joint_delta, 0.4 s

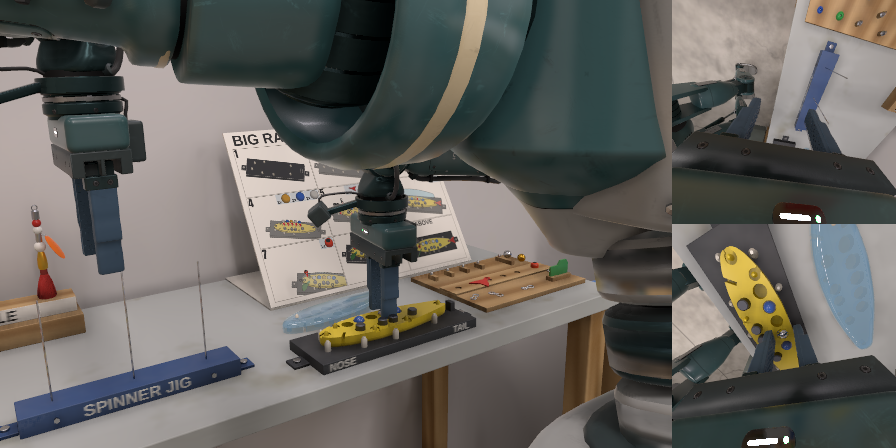R joints 59 23 -78 103 -118 95 -5, 396 -47 43, 0 0 -100, 99 -17 0, 27. L joints 120 81 -116 132 -84 89 -40, 323 316 201, 0 0 -100, 100 0 0, 63. Torso joints 428. Base. Camera -233 405 341, 83 -50 -23, -52 -85 -3

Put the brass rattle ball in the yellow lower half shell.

R502500502502504503501490 B500500500
